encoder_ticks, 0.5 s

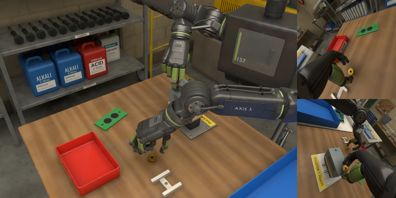R joints 127 54 -104 132 -94 65 -123, 390 -127 935, 1 1 -100, 90 43 1, 26, tips 15 25 125, 24 66 125, 5 67 126, -10 42 56, -22 42 51. L joints 92 8 -87 59 92 -58 -3, 604 -62 845, -1 1 -100, -59 81 1, 46, tips 15 -16 124, 24 -77 125, 6 -77 126, -10 -40 66, -21 -39 60. Torso joints 249. Base. Camera 1013 279 1416, -61 -52 -60, -65 76 0
3493,2663,870,3545,984,2792,643,26,15,25,125,24,66,125,5,67,126,-10,42,56,-22,42,51,3096,2142,1062,2722,3094,1391,2012,46,15,-16,124,24,-77,125,6,-77,126,-10,-40,66,-21,-39,60,249,0,0,2048

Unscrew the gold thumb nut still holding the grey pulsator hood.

3476,2585,880,3506,970,2788,688,46,15,16,124,24,77,125,6,77,125,-10,40,65,-21,39,58,3096,2141,1062,2722,3094,1391,2013,46,15,-16,124,24,-77,126,6,-78,125,-10,-40,65,-21,-39,59,249,0,0,2048
